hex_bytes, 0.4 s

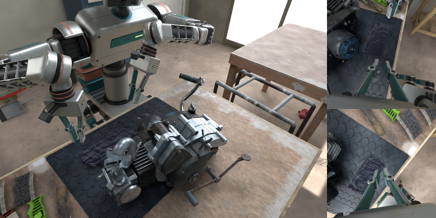R -277 549 500, 0 100 0, -100 0 3, 15. L -108 521 693, -32 86 -39, -76 2 65, 20. Camera 654, 2 64 77, 100 -3 0

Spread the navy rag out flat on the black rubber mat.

7E88168917FA800484E5D800800800800800800DBC
